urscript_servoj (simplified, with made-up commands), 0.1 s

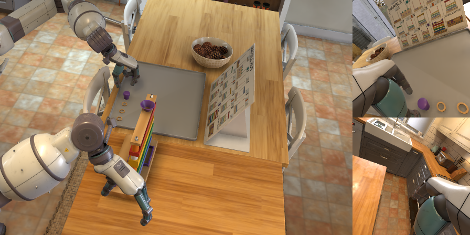R joints 143 66 -73 87 67 -98 43, 777 -553 288, 0 0 -100, 87 -50 0, 119, tips 21 -14 152, 30 130 154, 6 130 155. L joints 143 61 -95 124 65 -91 85, 695 266 77, 0 0 -100, -91 -41 0, 25, tips 22 -27 153, 22 -89 155, 9 -55 93. Torso joints 286. Base. Camera 816 -1385 1345, 6 75 -65, 99 3 12
right: servoj([2.4968, 1.1436, -1.2775, 1.5135, 1.1682, -1.7033, 0.7574])
right: rq_move(0)
right: set_thumb([0.021, -0.014, 0.152])
right: set_index([0.030, 0.130, 0.154])
right: set_middle([0.006, 0.130, 0.155])
left: servoj([2.4954, 1.0696, -1.6608, 2.1648, 1.1423, -1.5870, 1.4904])
left: rq_move(202)
left: set_thumb([0.022, -0.027, 0.153])
left: set_index([0.022, -0.089, 0.155])
left: set_middle([0.009, -0.055, 0.093])
set_torso([0.286])
set_base([0.000, 0.000, 0.0000])

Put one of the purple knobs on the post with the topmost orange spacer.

right: servoj([2.4964, 1.1426, -1.2779, 1.5122, 1.1679, -1.7029, 0.7571])
left: servoj([2.4727, 1.0632, -1.6668, 2.1618, 1.1200, -1.5750, 1.5006])
left: rq_move(201)
left: set_thumb([0.022, -0.026, 0.153])
left: set_middle([0.009, -0.055, 0.092])
set_base([0.000, 0.000, -0.0001])
